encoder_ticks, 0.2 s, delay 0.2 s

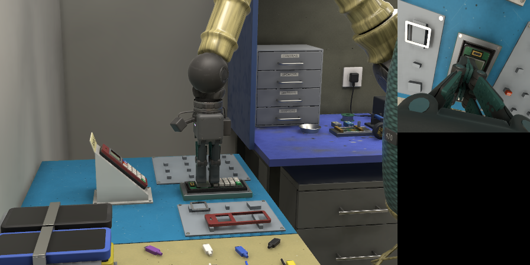R joints 145 5 27 120 -35 -35 48, 604 -38 44, 0 0 -100, 3 -100 0, 0. Torso joints 525. Camera 754 1124 440, -11 -96 -25, -99 11 0
3695,2104,2352,3411,1651,1654,2594,0,525

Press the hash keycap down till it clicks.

3681,2094,2344,3411,1647,1673,2596,0,525
